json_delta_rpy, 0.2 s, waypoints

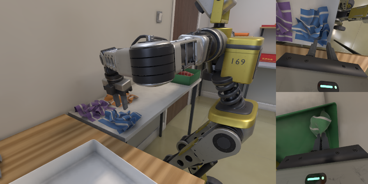R 550 -478 91, 53 2 -85, 85 3 53, 4. L 287 340 114, 0 -24 -97, -100 1 0, 31. Base. Camera -150 805 413, 57 -75 -35, -79 -61 1

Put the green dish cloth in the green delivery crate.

{"right": {"position": {"x": -12.0, "y": -0.1, "z": -11.0}, "rotation": {"roll": 0.0, "pitch": 0.0, "yaw": 0.1}, "grip": 0.00}, "left": {"position": {"x": 0.1, "y": 0.0, "z": 0.0}}}
